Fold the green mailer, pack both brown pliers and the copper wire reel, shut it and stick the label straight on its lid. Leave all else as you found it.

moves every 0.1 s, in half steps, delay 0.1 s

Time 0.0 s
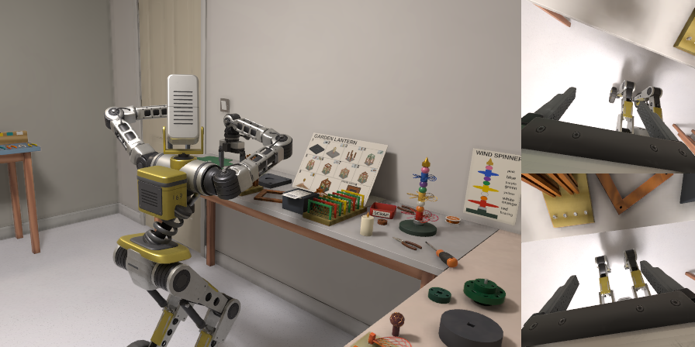C515 R471620724500600500578500438110e523583677 L405615765500600500578500438110e339569738

hold
R500496500 L500496500
R500484500e500484500 L500484500e500484500
R500470500e500468500 L500468500e500468500
R500456500e500458500 L500456500e500458500
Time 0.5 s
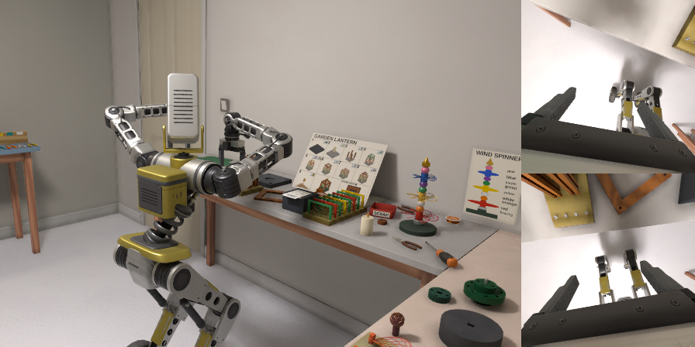C515 R471618724500600500578500438110e523582677 L405613765500600500578500438110e339568738

R500448500e497454500 L500448500e501454498
R500448500e497452500 L500448500e501454498
R500456500e500456500 L500456500e500456500
R500458500e500458500 L500460500e500456500
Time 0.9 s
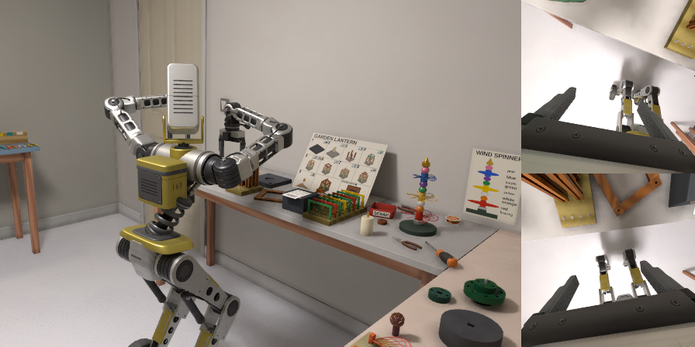C515 R471607724500600500578500438110e523572677 L405602765500600500578500438110e339558737

R500458500e500458500 L500458500e500458500
R500460500e500460500 L500460500e500460500
R500460500e500460500 L500462500e500460500
R500462500e500460500 L500462500e500460500
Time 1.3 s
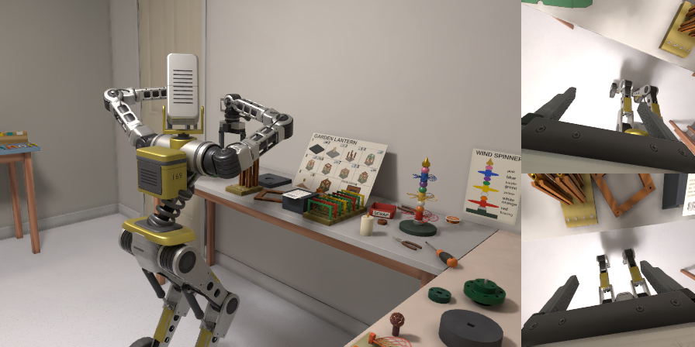C515 R471597724500600500578500438110e523561677 L405592765500600500578500438110e339547737

R500466500e502462501 L500464500e499462502
R500476500e503468500 L500476500e498468503
hold
L500498500
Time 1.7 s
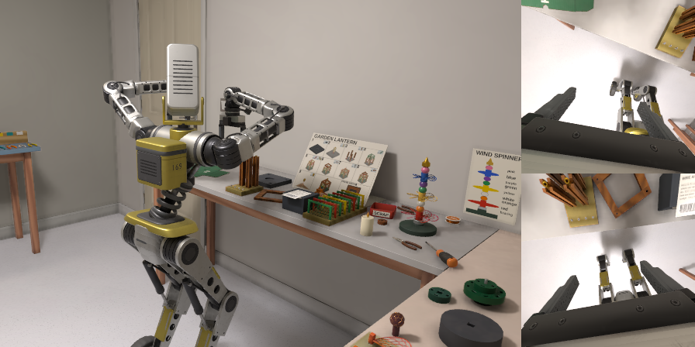C515 R471592724500600500578500438110e523555677 L405587765500600500578500438110e339541738

hold
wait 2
L500500500
L497500500
L494502501
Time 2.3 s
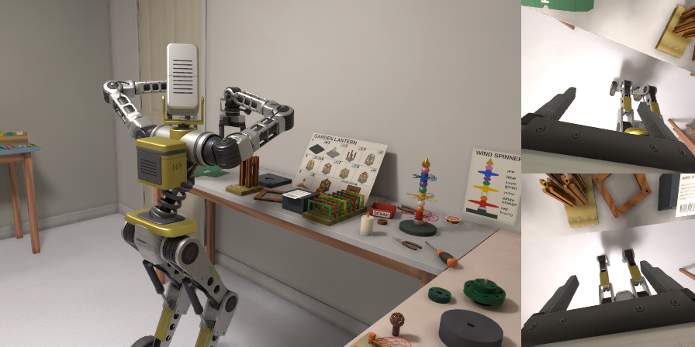C515 R471592724500600500578500438110e523555677 L405587765500600500578500438110e339541738

L490502503500500497500
L485504504498502496500e484514495
L480508503496502495500e480518493
L480510503497504493500e477524494
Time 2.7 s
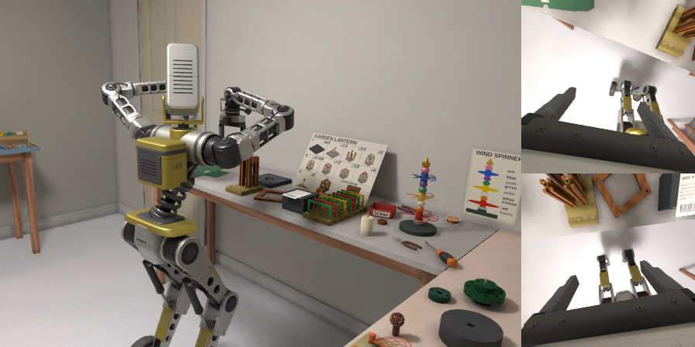C515 R471592724500600500578500438110e523555677 L402588766502600499578498437110e335544737

L478512504497504493500e475532494
L478516504496506492500e474538496
L479522502497510490500e474544498
L483524500495512489500e474550501
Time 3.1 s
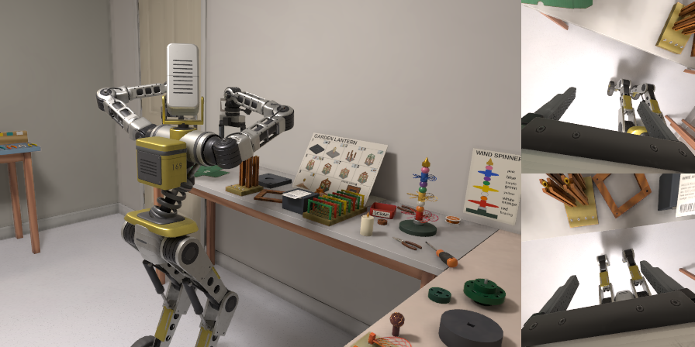C515 R471592724500600500578500438110e523555677 L398590767507600497576492435110e331550736

L488526496495514489500
L495530496495518489500
L504532495495522489500e491554513
L510532493495526489500e498558520
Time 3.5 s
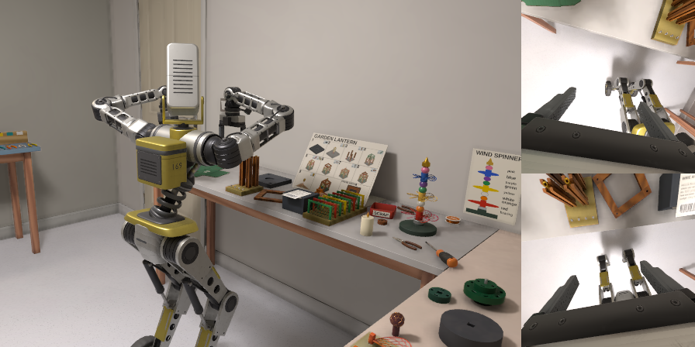C515 R471592724500600500578500438110e523555677 L396596766515599492567484427110e326561737

L517532490495530489500e506558526
L524530490499532492500e512554531
L533526489500536493500e519552539
L537522487502538494500e526544539
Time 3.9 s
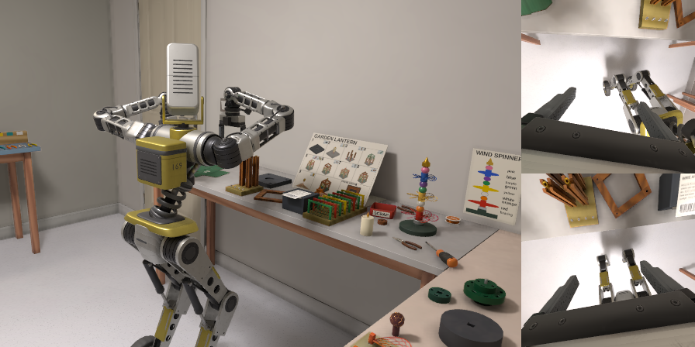C515 R471592724500600500578500438110e523555677 L399603764520597486548477415110e327573742

L539518487504540495500e531536540
Re500500500 L539514487507542497500e536526539
L541510485508542499500e538516540
Re500500500 L541506485512542501500e542506538
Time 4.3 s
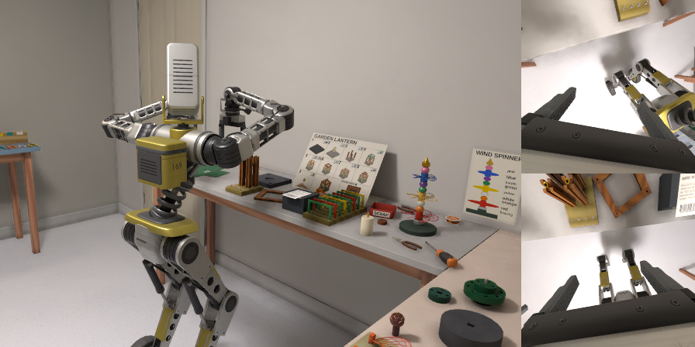C515 R471592724500600500578500438110e523555677 L407607762519597482521478405110e333581750

L537506487512540504500e542500538
Re498500499 L533502489512538504500e541492532
L529500491512534504500e540488527
Re500502500 L525496493513530507500e535484523
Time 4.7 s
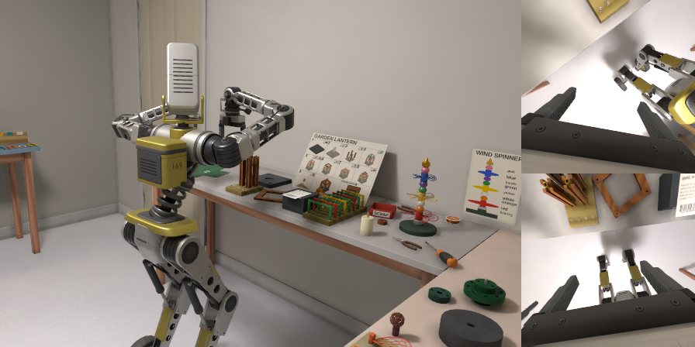C515 R471592724500600500578500438110e523554677 L416608759511598487488488401110e344581760

L519496494514528508500e535480520
L515496496514526508500e530482517
L512496497510520507500e523480512
L511496498508516506500e520482510
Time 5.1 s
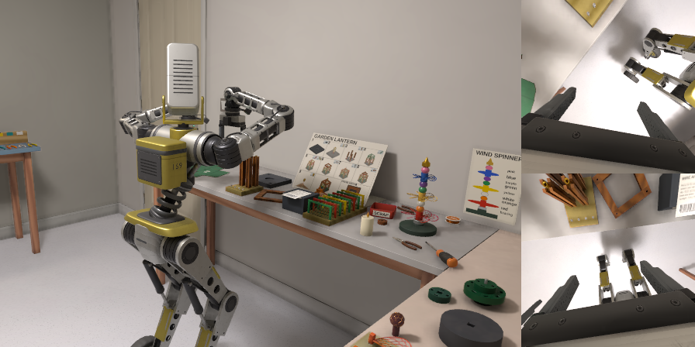C515 R471592724500600500578500438110e523554677 L420607758504600494470496405110e350578763

L508496499508512503500e515488506
L506498499505510504500
L502498501503506502500
hold
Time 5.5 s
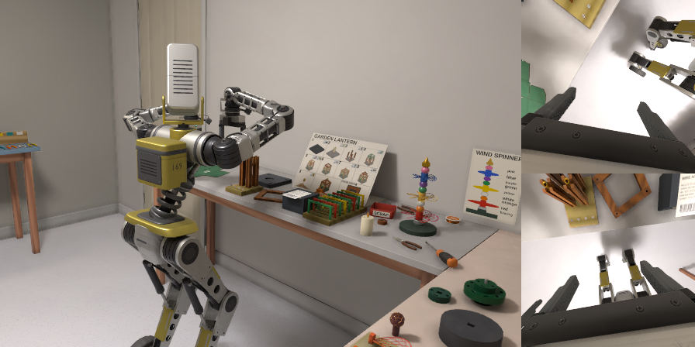C515 R471592724500600500578500438110e523555677 L422607757500600499460499408110e354575765

hold
hold
R521504488506496495500e518490476
R542506476513492492500e534480450
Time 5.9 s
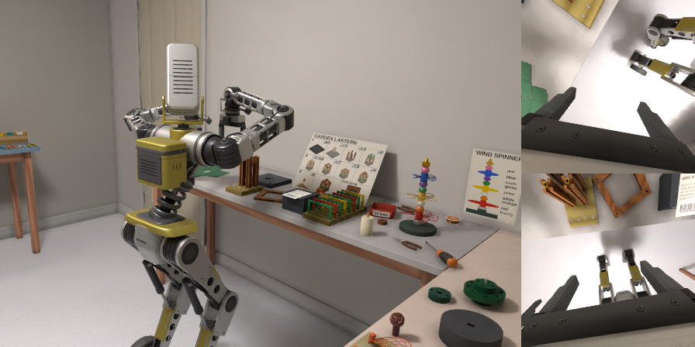C515 R471592724500600500579500438110e523555677 L422607757500600500460500408110e354575765

R559508463516492492500e548490434
R568512458515492489500
R573512454515490489500
R571510453514490491500
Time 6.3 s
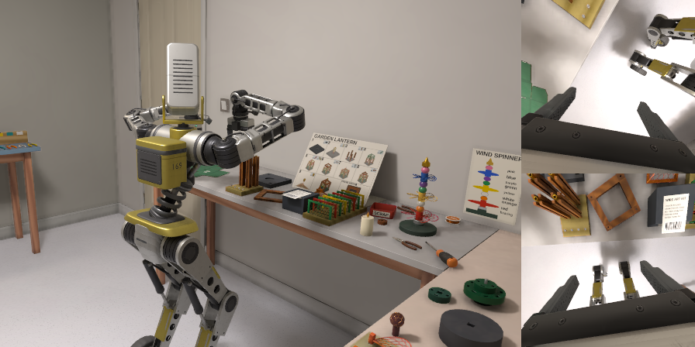C515 R486595714508599514583501444110e535554660 L422607757500600500460500408110e353574764

R571510453514492491500
R572512456515492489500
R572512456515492489500
R569510456515492489500e524530399
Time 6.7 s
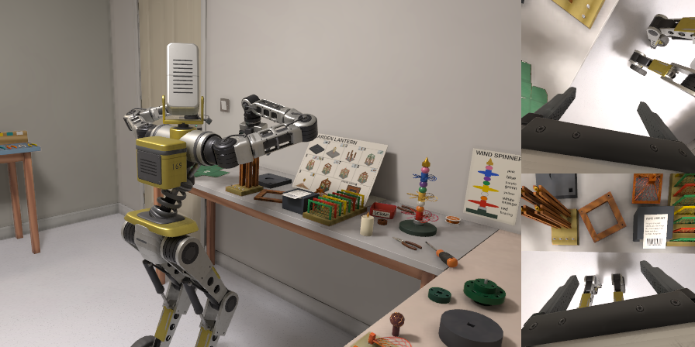C515 R502597704514595527587501450110e544561640 L422607757500600500460500408110e353574764

R559508463514490491500e513528411
R543506475513492489500e507522429
R524504488507496493500 L500500500
hold
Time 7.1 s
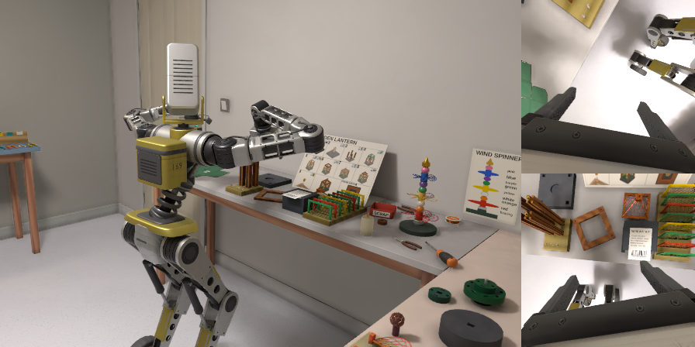C515 R511598699518592536589500455110e546565626 L422607757500600500460500408110e353575764

hold
R500498500500500500500
B495500506
B487500517
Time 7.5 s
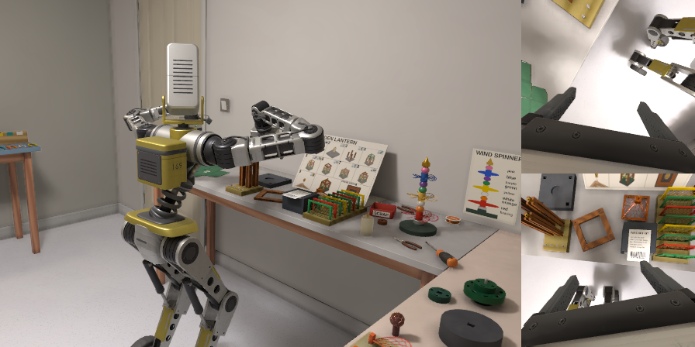C515 R512598699518591536589500455110e546566625 L422607757500600500460500408110e354574764

B478499531
R496500499 L497500498 B470499542
L497500498 B462498552
B455498561
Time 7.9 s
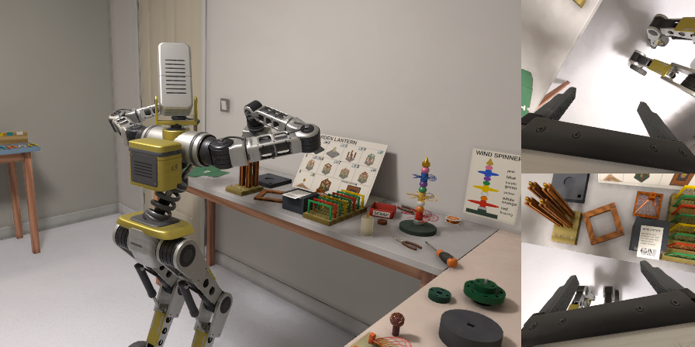C515 R498598699514591538594500466110e541566630 L401607746500600500471500404110e333575745

R498498499 B450497568
B447496573
L500500500 B445496576
B444496578
